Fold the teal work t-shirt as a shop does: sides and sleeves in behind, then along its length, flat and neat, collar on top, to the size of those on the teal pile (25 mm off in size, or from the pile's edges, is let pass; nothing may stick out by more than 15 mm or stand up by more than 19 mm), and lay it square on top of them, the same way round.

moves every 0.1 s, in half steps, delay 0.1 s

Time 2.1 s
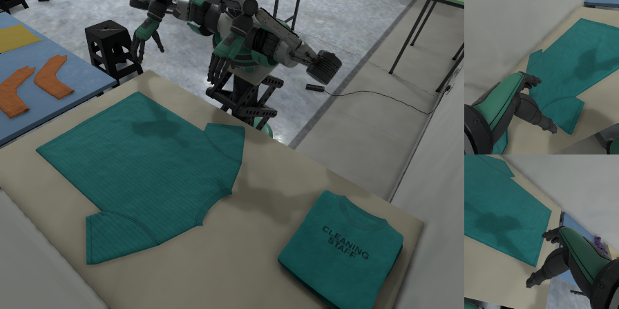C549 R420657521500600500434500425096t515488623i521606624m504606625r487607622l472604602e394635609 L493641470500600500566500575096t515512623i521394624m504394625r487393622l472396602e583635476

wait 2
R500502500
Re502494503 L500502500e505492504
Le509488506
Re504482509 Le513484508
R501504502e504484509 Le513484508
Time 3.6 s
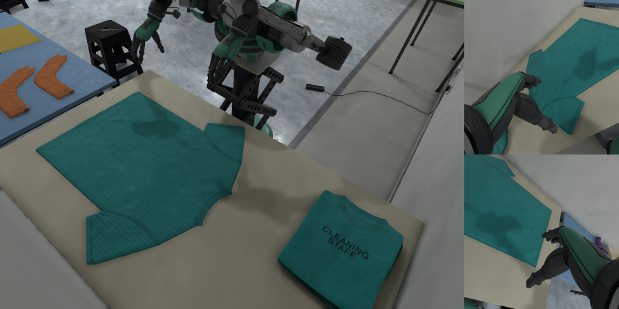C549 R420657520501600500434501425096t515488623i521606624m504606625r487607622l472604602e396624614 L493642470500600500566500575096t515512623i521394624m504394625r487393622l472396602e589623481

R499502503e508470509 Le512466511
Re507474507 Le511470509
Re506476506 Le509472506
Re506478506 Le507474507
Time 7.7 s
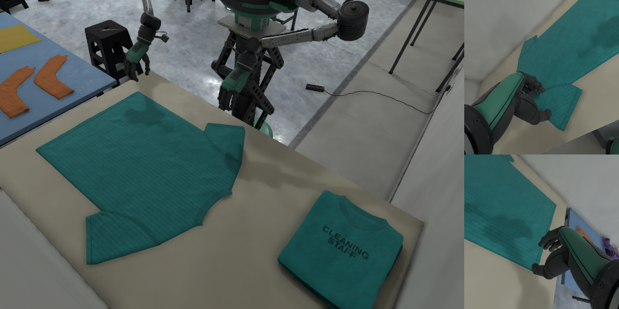C549 R406681518500600500437500423045t515517624i521577625m504578626r488579622l472580609e404607618 L501674470500600501564500577045t515483624i521423625m504423626r488422622l472419609e598600489

R476540497500498500500 L513554498500498500500
R479540497 L512550499e489508495
R479536497498498501500 L512548499500498500500e489508495
R481532496 L509544499e489508495
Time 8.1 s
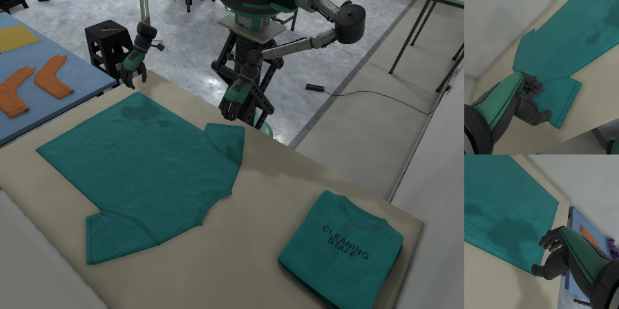C549 R401690517500600500438501422047t515516624i521578625m504578625r488579622l472580609e405611616 L504686470500600500563500578046t515484624i521422625m504422625r488422622l472419609e597602489

R482530498 L510542501500498500500
R484526498 L509536499
R487524499500498500500 L510534501
R489520498 L507528500
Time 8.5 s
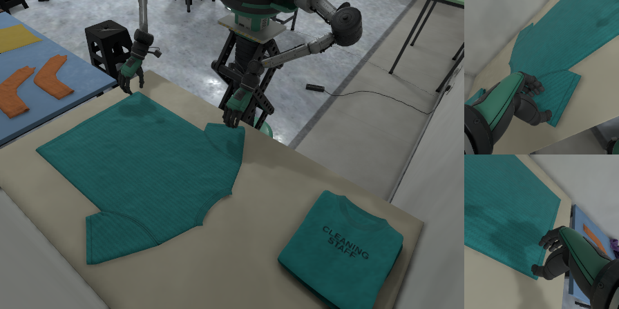C549 R397697516500600500438500421047t515516624i521578625m504578625r488579622l472580609e405613614 L506695469500600500562500579047t515484624i521422625m504422625r488422622l472419609e595604488

R489516498 L504522499500498500500
R492510498 L504514499
R497504499 L503506501
hold
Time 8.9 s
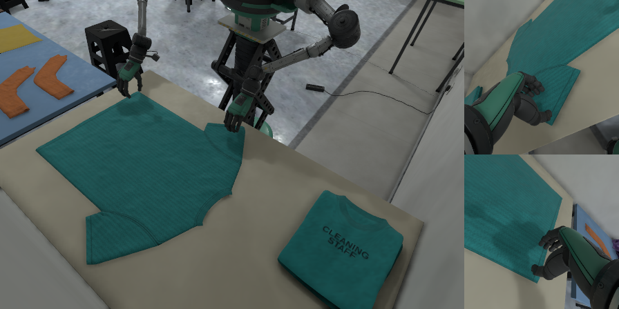C549 R395700516500600500439500421047t515516624i521578625m504578625r488579622l472580609e406615613 L507700469500600500561500579047t515484624i521422625m504422625r488422622l472419609e594606487

hold
hold
hold
R501502502 L499500498
R502506503 L499504496
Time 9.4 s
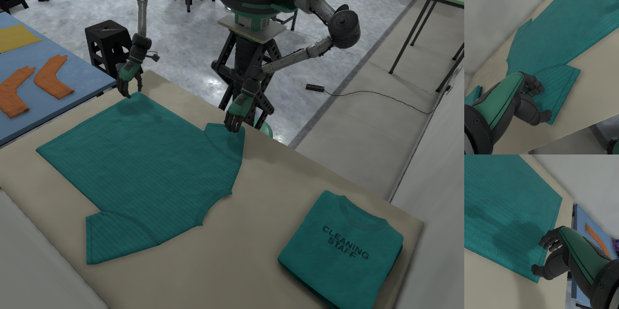C549 R395701516500600500439500421047t515516624i521578625m504578625r488579622l472580609e406615613 L507701469500600500561500579047t515484624i521422625m504422625r488422622l472419609e594606487

R502508503 L499508496
R502508503 L498510497
R504508502 L498510497
R504510502 L499510496
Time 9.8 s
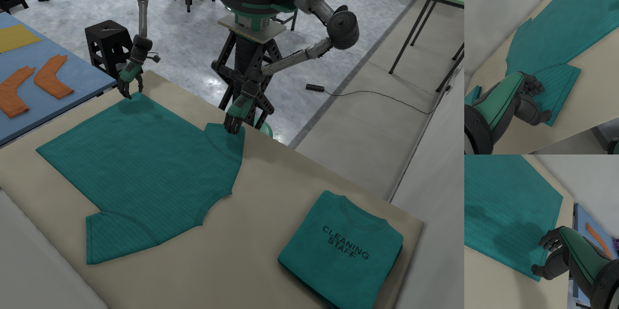C549 R395703516500600500439500421047t515516624i521578625m504578625r488579622l472580609e406616613 L507703468500600500561500579047t515484624i521422625m504422625r488422622l472419609e593607487

R502510503 L499510496
R502510503 L501510497
R501510502 L499510498
R501510502 L500510500
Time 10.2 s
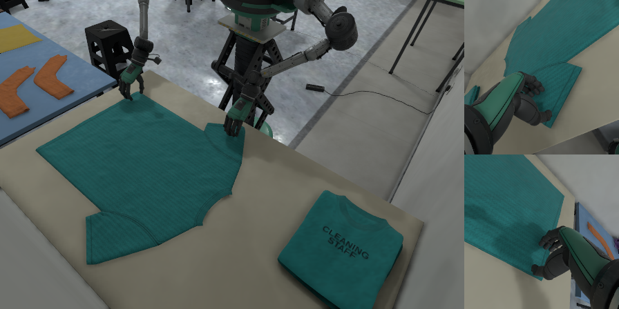C549 R396705517500600500439500421047t515516624i521578625m504578625r488579622l472580609e407617613 L507705468500600500561500579047t515484624i521422625m504422625r488422622l472419609e592607486

R500510500 L500510500
R500508500 L500510500
R500508500 L500508500
R500508500 L500508500
